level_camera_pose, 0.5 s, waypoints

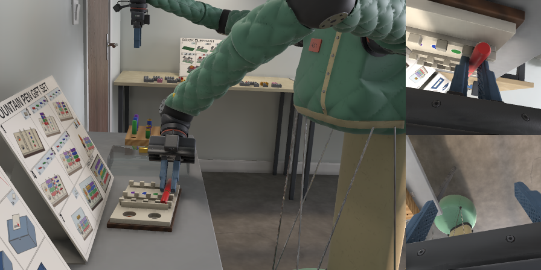R -248 116 1819, 0 100 0, -8 0 100, 110. L -60 382 993, -3 71 -71, 100 0 -4, 14. Camera 422, 1 25 97, 100 -5 0
R438529705500600500492500600110 L485596498497571429600500496014

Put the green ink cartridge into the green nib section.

L485591498497575434600500496029
